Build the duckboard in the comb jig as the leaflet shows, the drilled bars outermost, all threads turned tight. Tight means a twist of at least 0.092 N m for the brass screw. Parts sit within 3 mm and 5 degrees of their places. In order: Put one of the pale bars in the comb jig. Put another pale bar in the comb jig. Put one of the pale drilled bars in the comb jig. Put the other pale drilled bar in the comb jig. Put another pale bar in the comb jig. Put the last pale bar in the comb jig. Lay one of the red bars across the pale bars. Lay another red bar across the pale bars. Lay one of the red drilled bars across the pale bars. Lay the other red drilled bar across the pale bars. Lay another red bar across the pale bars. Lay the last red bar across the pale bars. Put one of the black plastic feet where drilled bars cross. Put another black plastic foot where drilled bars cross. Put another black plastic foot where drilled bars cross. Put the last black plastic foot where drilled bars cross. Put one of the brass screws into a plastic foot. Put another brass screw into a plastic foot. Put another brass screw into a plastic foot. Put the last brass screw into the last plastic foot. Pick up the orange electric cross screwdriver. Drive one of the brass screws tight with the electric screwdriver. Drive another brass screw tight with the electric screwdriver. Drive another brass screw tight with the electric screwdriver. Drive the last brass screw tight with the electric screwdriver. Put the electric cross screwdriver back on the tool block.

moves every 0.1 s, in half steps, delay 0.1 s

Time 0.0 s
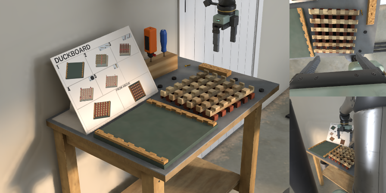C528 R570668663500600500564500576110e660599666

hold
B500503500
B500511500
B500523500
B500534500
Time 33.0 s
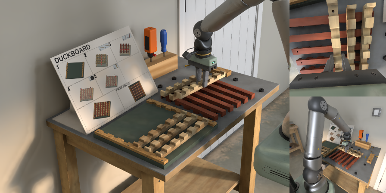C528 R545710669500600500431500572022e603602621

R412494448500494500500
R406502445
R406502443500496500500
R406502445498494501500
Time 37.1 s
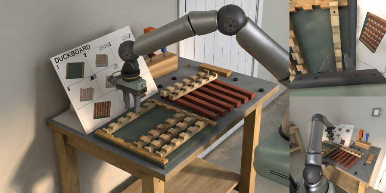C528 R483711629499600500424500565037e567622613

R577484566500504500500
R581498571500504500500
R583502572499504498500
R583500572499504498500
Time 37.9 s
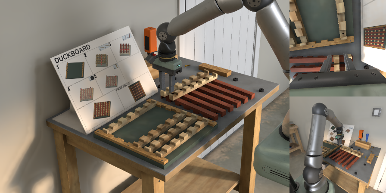C528 R519709661500600500428500570037e589608622

R581500571500504500500e537486515
R583500572500504500500
R580500569500504500500
R565504558499504498500
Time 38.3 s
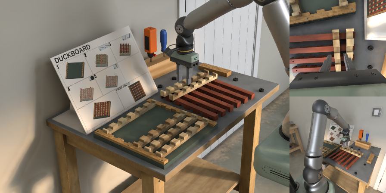C528 R537709676499600500430500572037e597605626

R546506539
R523506519
hold
R500500500
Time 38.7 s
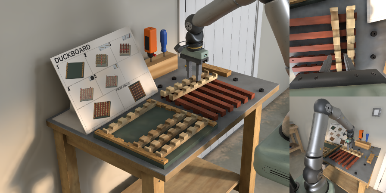C528 R543710682500600499431501572037e598605628

hold
R500500500
R501512502
R501524502
R503532501
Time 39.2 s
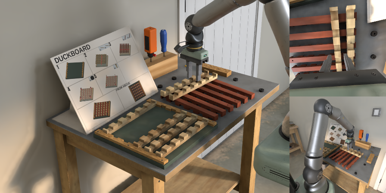C528 R543712682500600499431501572037e597605628

R503536501503502501500
R501532502
R500522500500500500500
R500512500
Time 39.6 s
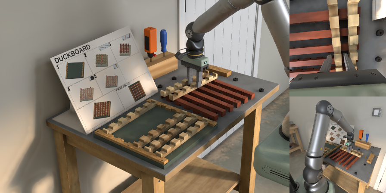C528 R543719682500600500432500573037e595607630

hold
hold
R500500500500500500464
hold
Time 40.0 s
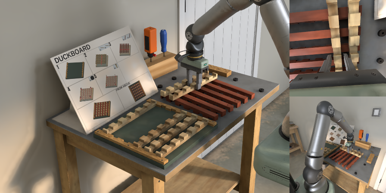C528 R543720682500600500431500573037e595607630

hold
hold
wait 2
R500478500
R498456494
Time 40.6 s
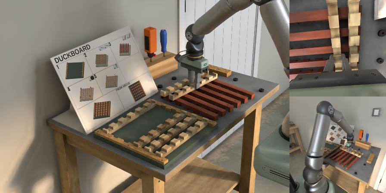C528 R544719682500600500431500573022e595607630

R483450470500498500500
R464460443
R451478423500496500500
R447494413500494500500
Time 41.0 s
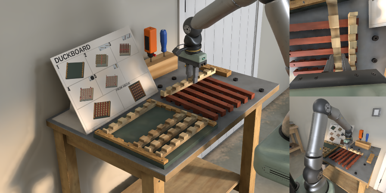C528 R538710674500600500431500572022e598604624

R446502410
R446502410500496500500
R446502410498494501500
R445502408498494501500e475506471
